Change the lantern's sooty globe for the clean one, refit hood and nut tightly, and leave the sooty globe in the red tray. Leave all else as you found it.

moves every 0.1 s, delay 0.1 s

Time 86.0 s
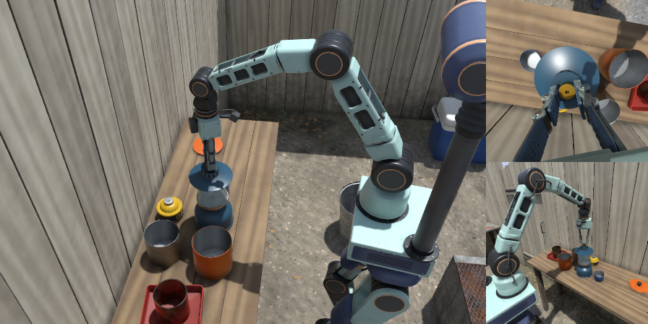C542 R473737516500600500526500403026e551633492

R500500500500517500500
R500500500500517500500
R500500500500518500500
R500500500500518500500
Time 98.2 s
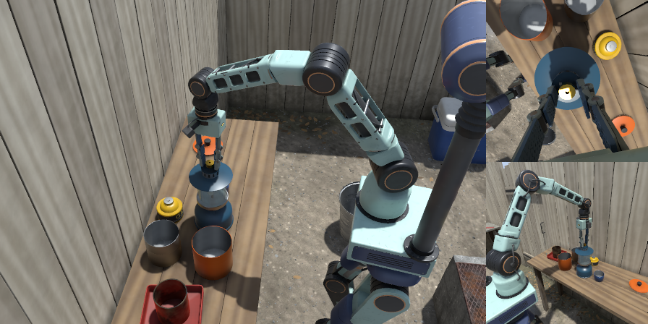C542 R473737516500600500403500524036e546635479

R500499500500447500500
R500500500500447500500
R500500500500446500500
R500500500500447500500
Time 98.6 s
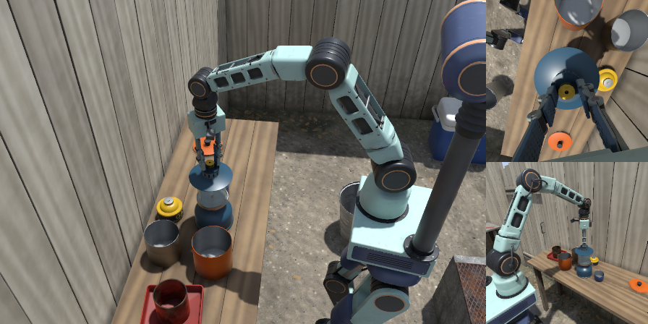C542 R473737516501600500415500447036e548634484

R500500500500447500500
R500499500500447500500
R500499500500446500500
R500500501500447500500
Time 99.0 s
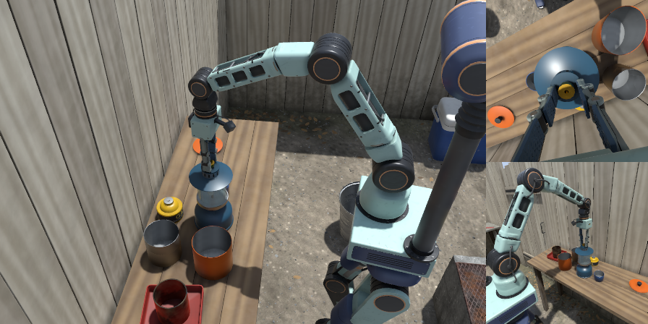C542 R473737516501600500480500402036e549633488

R500501501500448500500
R500500500500446500500
R500500499500446500500
R500500500500446500500
